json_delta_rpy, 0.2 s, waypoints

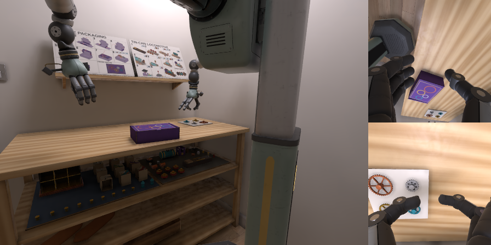R 491 -469 918, 1 5 -100, 22 97 5, 28, tips 0 -24 129, 23 103 129, 0 22 131, -23 103 129. L 539 264 1021, -4 -21 -98, 99 -14 -1, 53, tips 0 36 145, 23 -35 147, 0 -35 147, -23 -35 147. Base. Camera -178 624 1059, 55 -82 -18, -83 -56 1

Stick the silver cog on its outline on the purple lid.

{"right": {"position": {"x": 8.6, "y": -30.4, "z": -40.0}, "rotation": {"roll": 0.7, "pitch": 0.0, "yaw": -0.4}, "thumb": {"thumb_x": 0.0, "thumb_y": -0.1, "thumb_z": -0.1}, "index": {"index_x": 0.0, "index_y": 0.4, "index_z": -0.2}, "middle": {"middle_x": 0.0, "middle_y": 0.9, "middle_z": -0.2}, "ring": {"ring_x": 0.0, "ring_y": -0.1, "ring_z": 0.1}}, "left": {"position": {"x": -0.2, "y": 0.0, "z": 0.3}, "rotation": {"roll": 0.1, "pitch": -0.2, "yaw": 0.0}, "grip": 0.43, "thumb": {"thumb_x": 0.0, "thumb_y": 0.1, "thumb_z": -0.1}, "index": {"index_x": 0.0, "index_y": -0.6, "index_z": 0.1}, "middle": {"middle_x": 0.0, "middle_y": -0.2, "middle_z": 0.2}, "ring": {"ring_x": 0.0, "ring_y": 0.3, "ring_z": 0.1}}, "base": {"forward": 0.0, "left": 0.3, "turn_left": 0.0}}
